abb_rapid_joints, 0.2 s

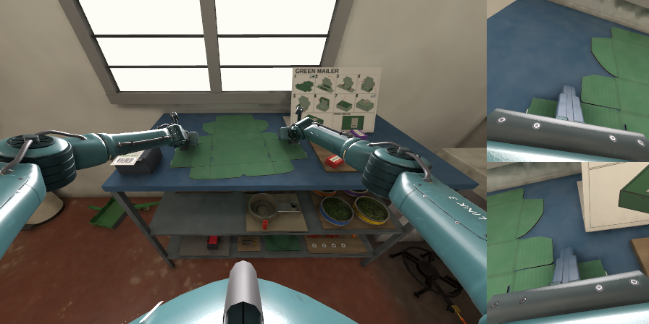R joints 78 15 -89 33 64 -30 26, 795 -199 835, 79 8 -61, 11 -99 2, 0. L joints 86 27 -109 59 45 -37 71, 749 243 835, 79 9 -61, 11 -99 -1, 0. Torso joints 309. Base. Head 0 40. Camera 112 0 1247, 77 0 -64, 0 -100 0
T_ROB_R: MoveAbsJ [78.0,15.1,-89.2,33.5,63.9,-29.6,26.0], vmax, fine, tool0;
T_ROB_R: g_MoveTo 0.0;
T_ROB_L: MoveAbsJ [86.2,27.2,-109.1,59.2,45.2,-37.5,71.3], vmax, fine, tool0;
T_ROB_L: g_MoveTo 0.0;
Set_torso [308.9];
Set_base [0.0,0.0,0.0];
Set_head [0.0,40.1];

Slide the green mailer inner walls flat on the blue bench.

T_ROB_R: MoveAbsJ [77.7,14.4,-89.0,32.3,64.7,-29.5,24.8], vmax, fine, tool0;
T_ROB_L: MoveAbsJ [85.8,26.7,-109.2,58.2,45.8,-37.0,70.7], vmax, fine, tool0;
Set_base [0.1,0.0,0.0];
